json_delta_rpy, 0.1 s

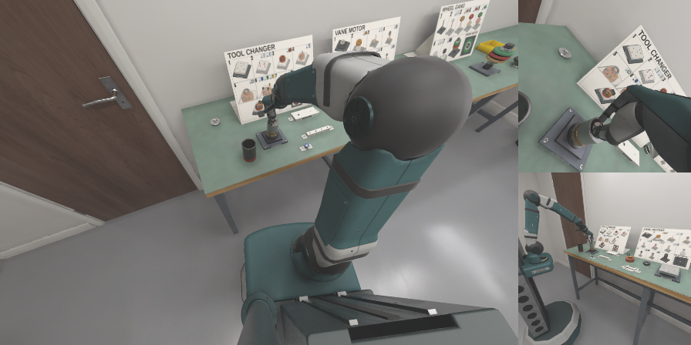R 566 61 982, 3 -11 -99, 97 26 0, 3, tips 15 34 124, 16 60 125, 7 44 67. Base. Camera 8 166 1483, 52 -5 -85, -10 -99 0

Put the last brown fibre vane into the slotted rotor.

{"arm": {"position": {"x": 0.0, "y": 0.0, "z": 1.0}, "grip": 0.07, "thumb": {"thumb_x": -0.1, "thumb_y": -4.1, "thumb_z": 0.0}, "index": {"index_x": -0.5, "index_y": 3.5, "index_z": 0.0}, "middle": {"middle_x": 0.1, "middle_y": -1.2, "middle_z": 1.7}}}
